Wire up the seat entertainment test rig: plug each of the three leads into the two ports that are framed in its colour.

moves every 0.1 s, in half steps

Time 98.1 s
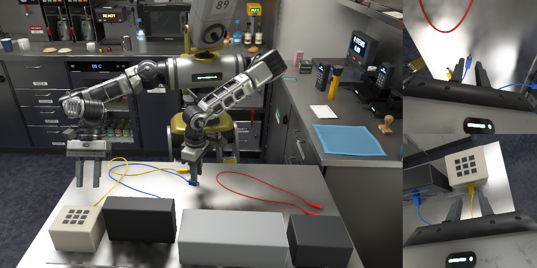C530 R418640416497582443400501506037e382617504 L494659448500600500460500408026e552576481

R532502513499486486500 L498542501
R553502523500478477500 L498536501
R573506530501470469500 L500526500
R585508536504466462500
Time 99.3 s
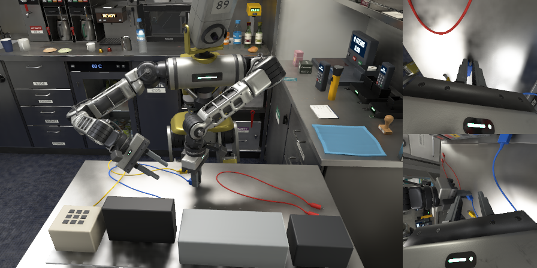C530 R471644439582557493446572456037e387630503 L494665448500600500460500408012e551580479

R574506531521470474500 L499458496494504502500
R554504524517478482500 L499448488479512509500
R535504516510486490500 L499448483466520518500
R518502507504494495500 L499458478458524524500
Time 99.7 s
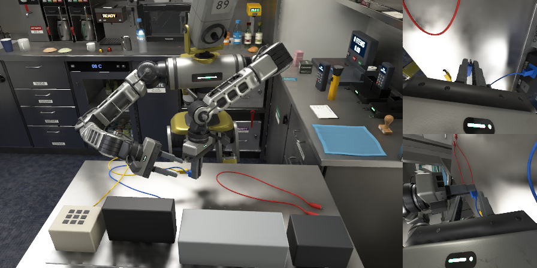C530 R481645443588547511461582457037e395637497 L494654445490598482451479415012e556571483

R507500502502498499500 L496470478458526527500
L495482481461526527500
L497486482467524525500
L497490490477518520500
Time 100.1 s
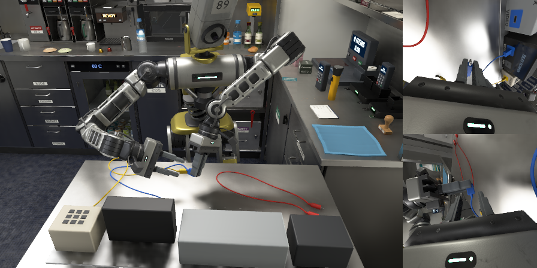C530 R482645443588547511461582457037e396638496 L493651441467586460445448435012e566564487

L498494494485512514500e532512499
L499498496493506508500
hold
hold
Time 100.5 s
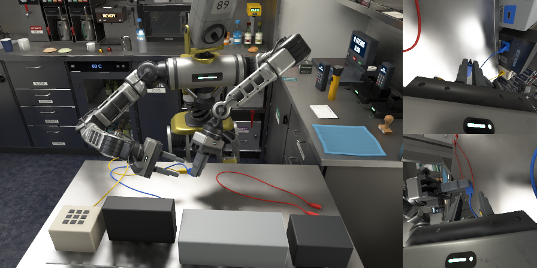C530 R482645443588547511461582457037e396638496 L493650441461582458445443439012e570566487

hold
hold
R508506501
R522512503
R536518505
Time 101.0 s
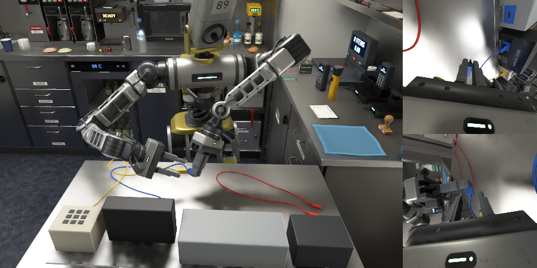C530 R484646444588547511461582457037e397639496 L493650441461582458445443439012e570566486

R542520506
R534518505
R524512505
R511506502
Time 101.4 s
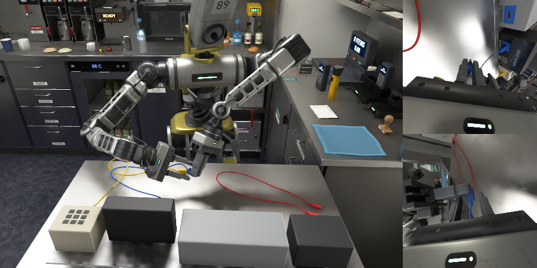C530 R491650445588547511461582457037e400641494 L493650441461582458445443439012e570566486

R503502500500500500463
hold
R500500500
hold
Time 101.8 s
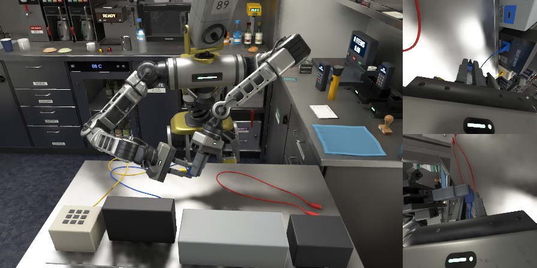C530 R491650445587547511461582457019e400642494 L493650441461582458445443439012e570566486

L500502500498500501514
hold
hold
hold
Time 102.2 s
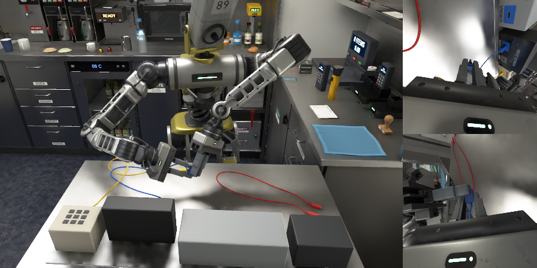C530 R491650445587548511461581457019e400642494 L493650441461582458445443439012e570566487

hold
hold
hold
hold
L501496502
